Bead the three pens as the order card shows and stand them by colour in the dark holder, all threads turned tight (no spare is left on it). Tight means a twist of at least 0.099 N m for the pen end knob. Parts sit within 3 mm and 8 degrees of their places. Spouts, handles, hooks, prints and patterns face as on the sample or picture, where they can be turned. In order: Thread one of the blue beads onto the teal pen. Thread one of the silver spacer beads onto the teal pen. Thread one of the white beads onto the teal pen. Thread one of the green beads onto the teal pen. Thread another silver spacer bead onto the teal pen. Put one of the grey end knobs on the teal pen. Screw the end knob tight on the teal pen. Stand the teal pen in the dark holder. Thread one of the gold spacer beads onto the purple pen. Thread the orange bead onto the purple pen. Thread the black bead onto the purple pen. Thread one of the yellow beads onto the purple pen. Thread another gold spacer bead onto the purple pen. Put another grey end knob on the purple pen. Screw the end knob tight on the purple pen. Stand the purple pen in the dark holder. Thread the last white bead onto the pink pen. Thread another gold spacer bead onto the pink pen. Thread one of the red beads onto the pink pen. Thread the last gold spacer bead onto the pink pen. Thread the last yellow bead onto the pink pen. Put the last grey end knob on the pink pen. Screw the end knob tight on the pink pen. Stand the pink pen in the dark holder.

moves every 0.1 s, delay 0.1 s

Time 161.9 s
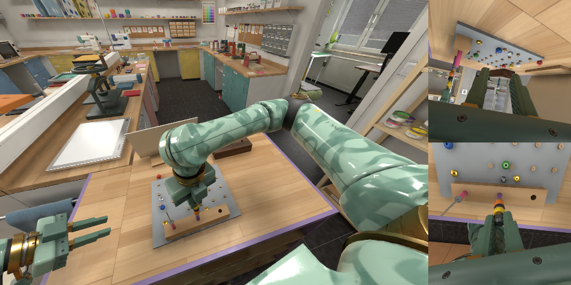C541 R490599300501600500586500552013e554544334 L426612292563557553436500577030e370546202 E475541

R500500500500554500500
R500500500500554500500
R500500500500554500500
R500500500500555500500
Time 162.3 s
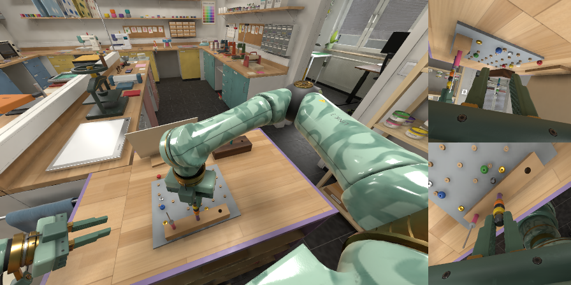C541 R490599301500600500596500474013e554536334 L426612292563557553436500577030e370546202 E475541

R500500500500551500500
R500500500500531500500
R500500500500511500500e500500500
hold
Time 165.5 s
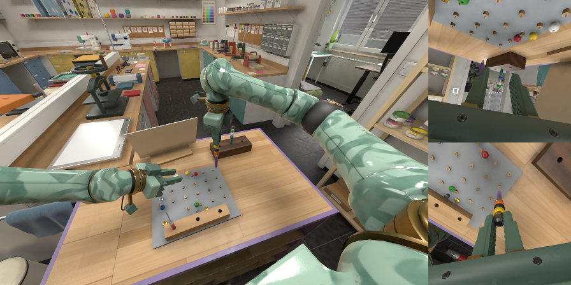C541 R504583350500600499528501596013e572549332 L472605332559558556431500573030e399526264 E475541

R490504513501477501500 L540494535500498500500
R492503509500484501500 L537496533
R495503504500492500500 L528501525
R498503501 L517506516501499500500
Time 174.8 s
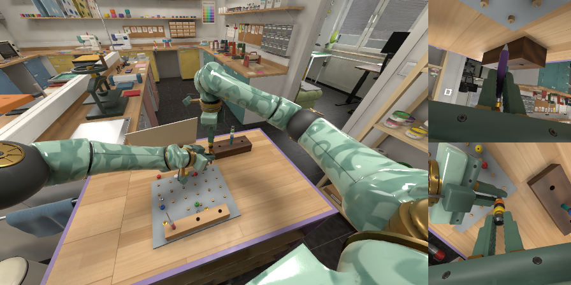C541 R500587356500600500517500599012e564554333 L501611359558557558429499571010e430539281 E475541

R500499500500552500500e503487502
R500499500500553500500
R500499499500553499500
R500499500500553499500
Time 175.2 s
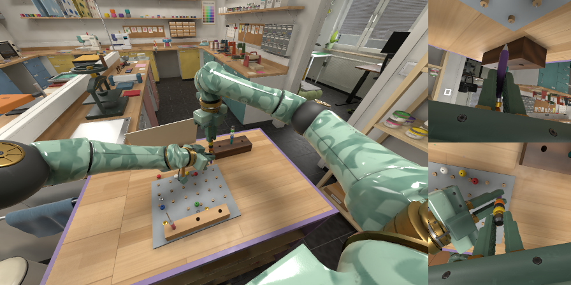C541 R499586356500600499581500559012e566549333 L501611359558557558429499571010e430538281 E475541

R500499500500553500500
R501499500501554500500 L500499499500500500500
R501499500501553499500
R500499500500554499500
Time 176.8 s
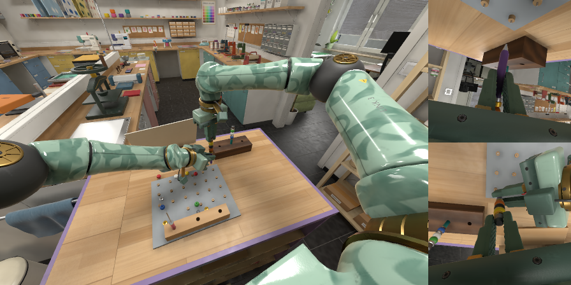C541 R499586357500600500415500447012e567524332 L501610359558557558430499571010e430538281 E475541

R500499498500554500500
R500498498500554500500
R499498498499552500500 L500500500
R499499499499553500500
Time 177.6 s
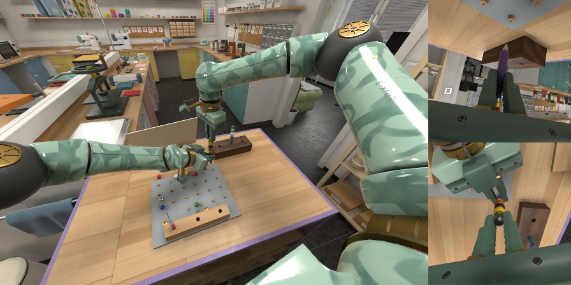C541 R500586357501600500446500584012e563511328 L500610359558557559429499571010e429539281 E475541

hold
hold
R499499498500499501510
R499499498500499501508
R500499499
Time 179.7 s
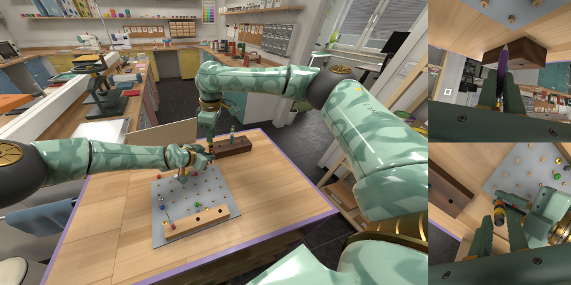C541 R499586356500600500482500402020e568530333 L501610359558557558429499571010e430538281 E475541

R501499500501446500500
R501500500500447500500
R500500499500447500500
R500500499500447500500
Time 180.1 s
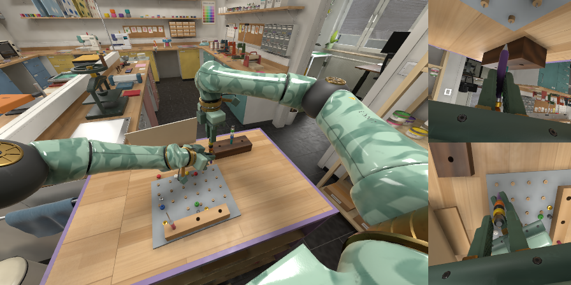C541 R500586356500600500558500418020e568536333 L501610359558557558429499571010e430538281 E475541

R500500499500446500500
R500500499500446500500
R500500499500447500500
R500499499500447500500
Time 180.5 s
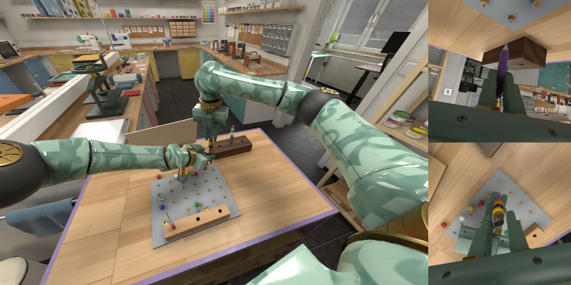C541 R500586356500600499599500485020e567542333 L501610359558557558429499571010e430538281 E475541

R501499500500447501500
R501500500500447501500
R501500499501447500500
R500500499501448500500
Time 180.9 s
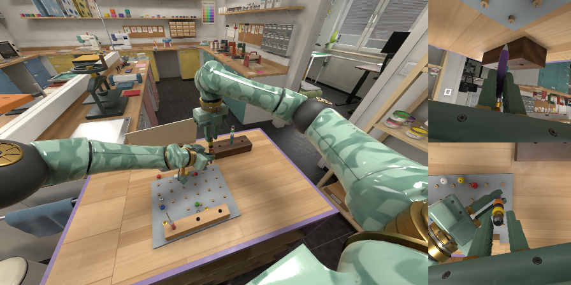C541 R500586356500600499579501561020e566548333 L501610359558557558429499571010e430538281 E475541

R500500499500447500500
R500500499500459500500
R500500500500481500500
R500500500500495500500
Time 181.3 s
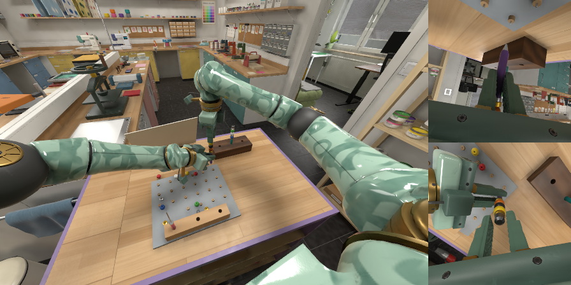C541 R500586356500600500519500598020e565553333 L501610359558557558429499571010e430538281 E475541

R500499499
R500499499500501500479
hold
R500499499500500500500
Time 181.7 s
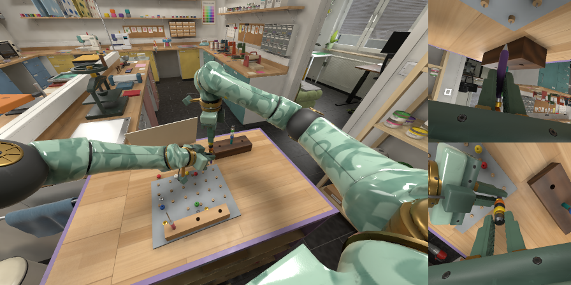C541 R500586356500600500514500599013e564554333 L501610359558557558429499571010e430538281 E475541

hold
R500499499500512500500
R500499500500533500500
R500499500500549500500
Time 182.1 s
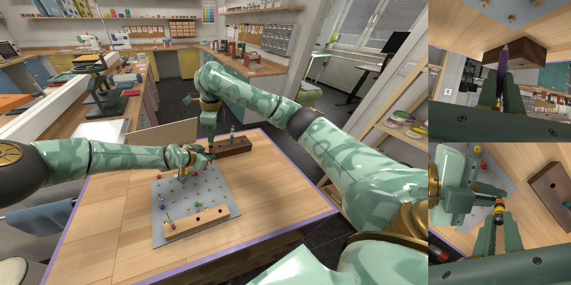C541 R500586356500600500521500598013e565553333 L501610359558557558429499571010e430538281 E475541

R500499500500553500500
R500499500501554500500
R500499500501554499500
R501499500500553499500
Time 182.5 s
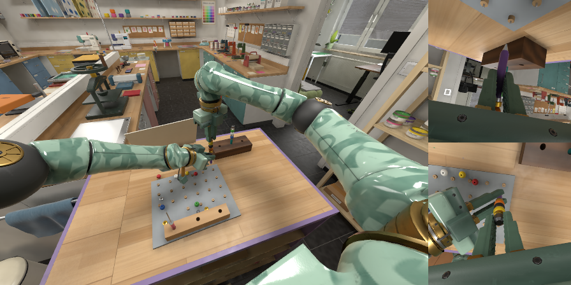C541 R499586356500600500583500556013e567546333 L501610359558557558429500571010e430538281 E475541

R501499500500553500500e503489500
R501499500501553500500
R501499500500553499500
R500498500500553499500
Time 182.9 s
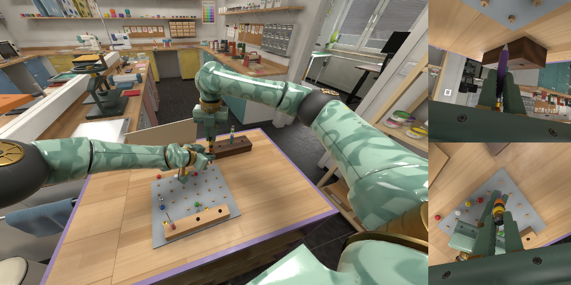C541 R499586356499600500598501479013e568541333 L501611359558558558429499571010e430538281 E475541

R500498500500553499500
R501499500500553499500
R501499500500554499500
R501498500500554499500
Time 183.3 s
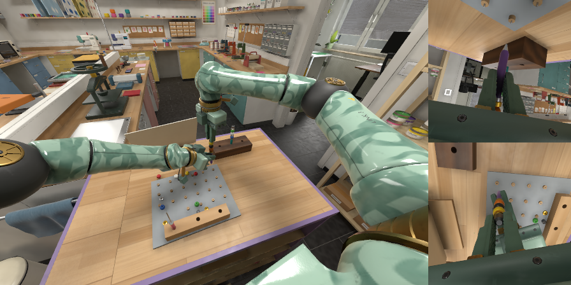C541 R499586356499600500553500415013e568535333 L501610359558558558430499571010e431538281 E475541

R501498499500554499500
R501498499500553499500
R501498499500553500500
R500498499500553500500
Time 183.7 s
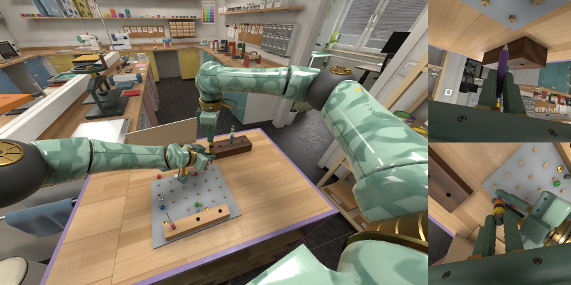C541 R499586356500600500475500403013e568529332 L501610359558557558430499571010e430538281 E475541

R500498499499553499500
R500498498499553500500
R500498498499553500500
R500498498499553500500
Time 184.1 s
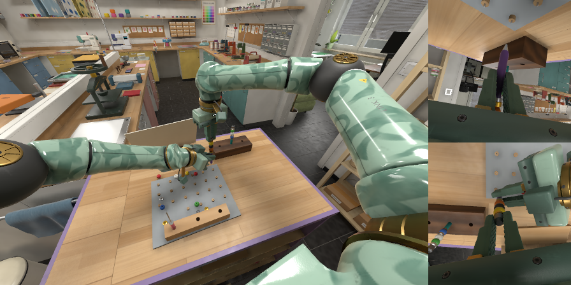C541 R500586357500600501413500450013e567523331 L501610359558557558430499571010e430538281 E475541

R500498498500554500500
R499498498500554500500
R499498498499553500500
R499498498499553501500
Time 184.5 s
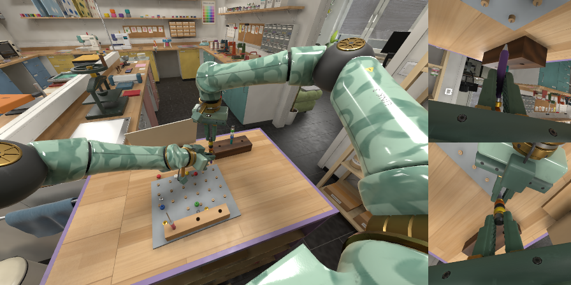C541 R500586357500600501404500529013e565517330 L501610359558557558430499571010e430538281 E475541

R499499498500553501500e493482494
R499498498500541501500
R499498498500520500500
hold
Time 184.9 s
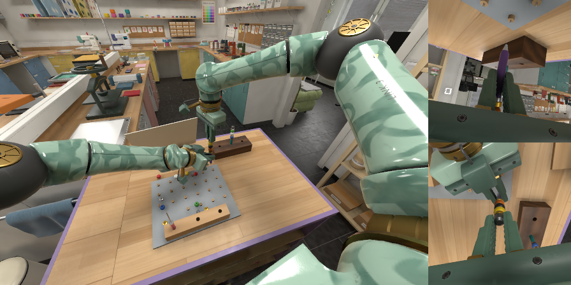C541 R500587357500600501448500585013e563510328 L500611359558557559429499571010e429539281 E475541

hold
R499498499500500501510
R499498498500500501508
hold
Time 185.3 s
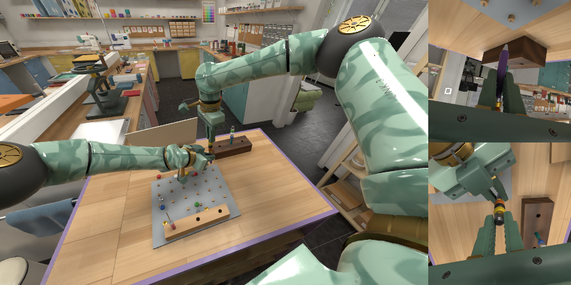C541 R500586357500600500453500588023e562510327 L500611359558557558429500571010e430539281 E475541

hold
R500500500500495500500
R500500500500477500500
R500500499500458500500
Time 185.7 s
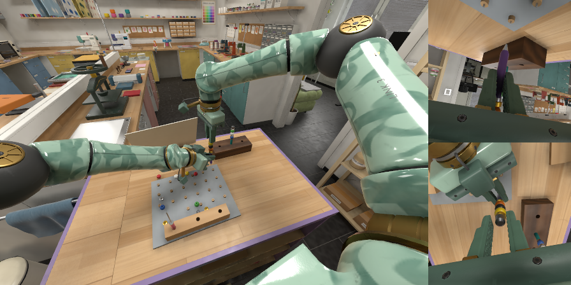C541 R500586356500600500450500587020e563510328 L501611359558557558429499571010e430539281 E475541

R501500499500448500500
R501500500500447500500
R500499500500447500500
R500499499501446500500
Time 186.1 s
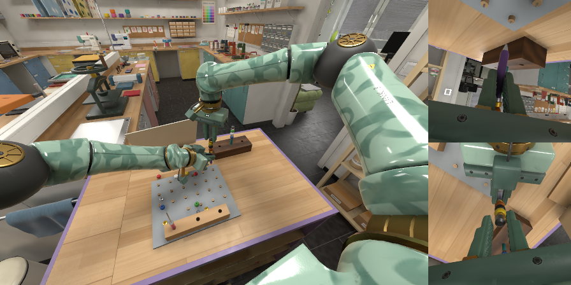C541 R500586356500600500406500534021e565517330 L501611359558557558429499571010e430539281 E475541

R501500499501447500500
R501500500500447500500
R500500500500447500500
R500500500501446500500
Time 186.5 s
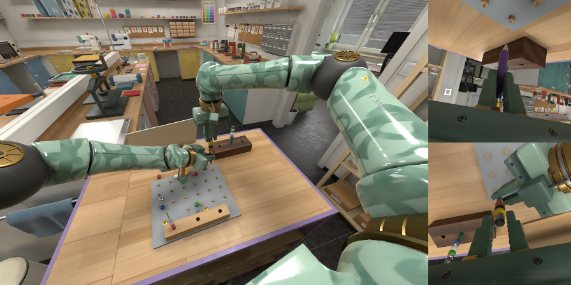C541 R499586356499600500410499456021e567523332 L500611359558557558429499571010e430539281 E475541

R500500499501446499500
R500500499500447499500
R500500499500447500500
R501500499500446500500
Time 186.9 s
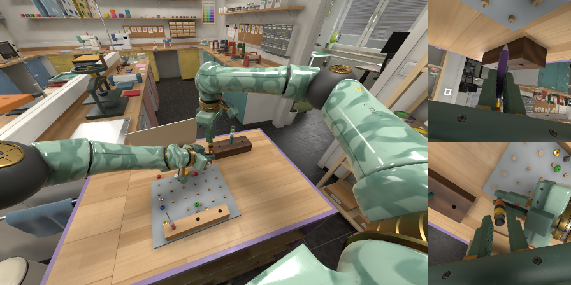C541 R499586356500600500470500405021e568530333 L500611359558557558429499571010e430539281 E475541

R501499499500447500500
R500499500500448500500
R500500500501447500500
R500500499501446500500
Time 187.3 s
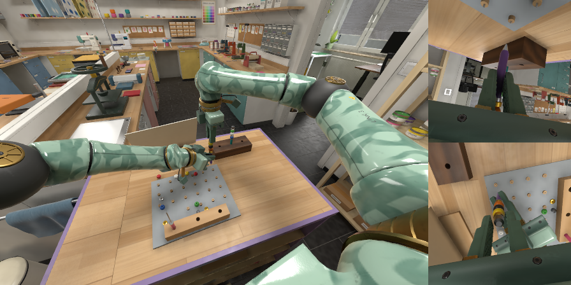C541 R500586357500600499547499412021e568536333 L501611359558557558429499571010e430539281 E475541

R500500499500447500500
R500500499500447500500
R500500499500446500500
R500500499500446500500
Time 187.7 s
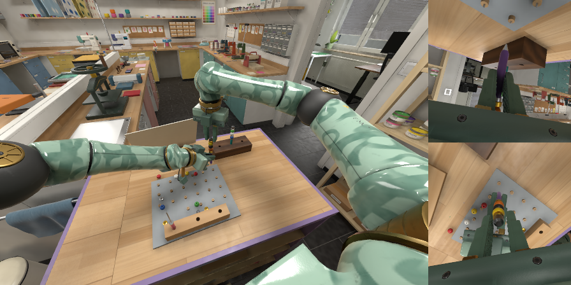C541 R499586356500600500596500473021e567542333 L501611359558557558429499571010e430539281 E475541

R501499500500447500500
R501499500500447500500
R500500499500447500500
R500500499500446501500
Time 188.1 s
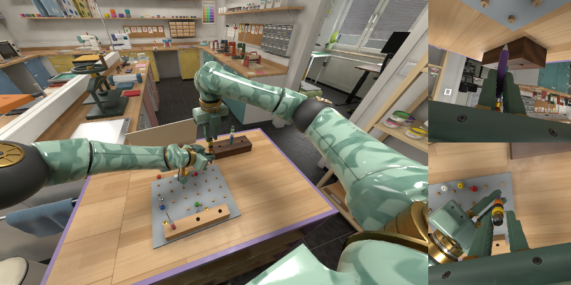C541 R500586357500600500586500550021e566547333 L501611359558557558429499571010e430539281 E475541

R500500499500446501500
R500500499500450500500
R500500499501469500500
R500500500500489500500
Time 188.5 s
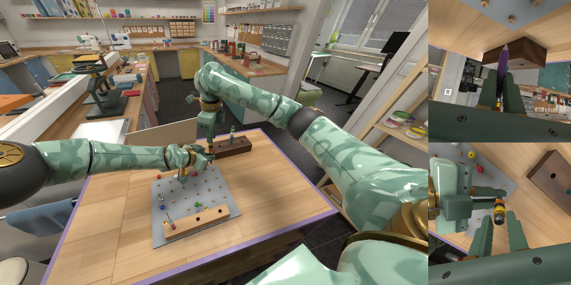C541 R499586356500600500525500597021e564553333 L501611359558557558429499571010e430539281 E475541

hold
R500499499500500500479
R500499499
hold
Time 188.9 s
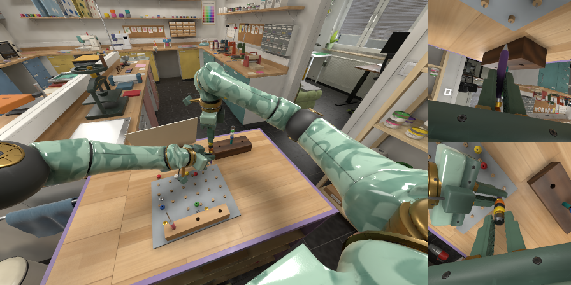C541 R499586356500600500515500599013e564554333 L501611359558557558429499571010e430539281 E475541

hold
R501499499500504500500
R500499499500523500500
R500499499500542500500
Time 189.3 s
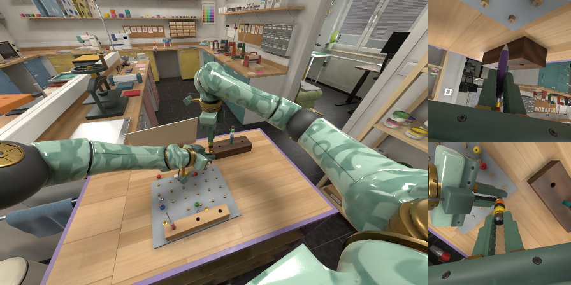C541 R500586356500600500522500598013e564554333 L501611359558557558429499571010e430539281 E475541

R500499500500552499500
R500499500500554499500
R500499500500554500500
R500499500501553500500
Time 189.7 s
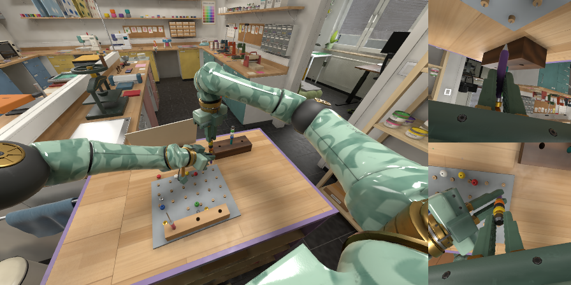C541 R499587356500600499583500555013e566548333 L501611359558557558429500571010e430539281 E475541

R501498500501554499500
R501498500500554499500
R501499500500553500500
R501499500500553500500
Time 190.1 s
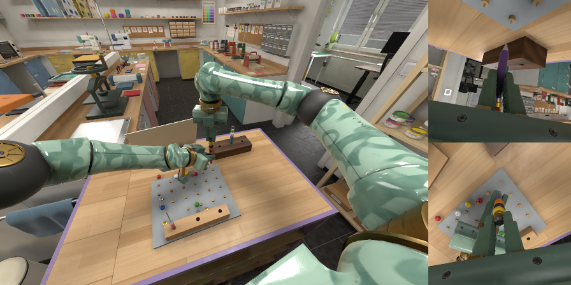C541 R499587356500600499598500478013e568541333 L501611359558558558429499571010e431538281 E475541

R501498500500554499500
R501498500500553499500
R500498500500553499500
R501498500500554499500
